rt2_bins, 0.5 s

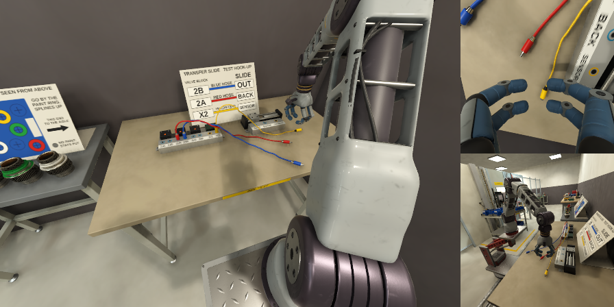R 806 -341 98, -7 -7 -99, 97 22 -8, 26, tips 18 -21 131, 18 21 131, -18 21 131, -18 -21 130. Base. Head -17 46. Camera 284 166 532, 67 -21 -72, -30 -95 0

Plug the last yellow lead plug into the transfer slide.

0 145 94 91 140 115 87 202 128 128 128 128 128 128 128 128 128 128 128 128 128 128 128 128 128
